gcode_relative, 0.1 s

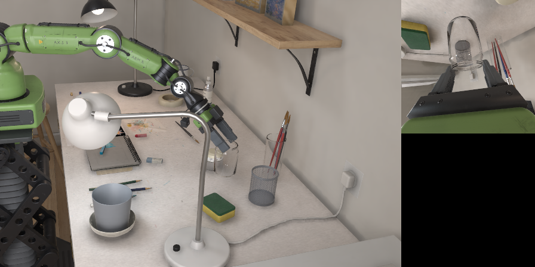R 666 -285 154, 56 -47 -68, 65 76 0, 66. Camera 162 -1396 764, 31 84 -43, 95 -32 6

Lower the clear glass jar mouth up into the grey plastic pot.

G91 G1 X0.0 Y0.0 Z0.0 A0.0 B0.0 C0.0 S59.7
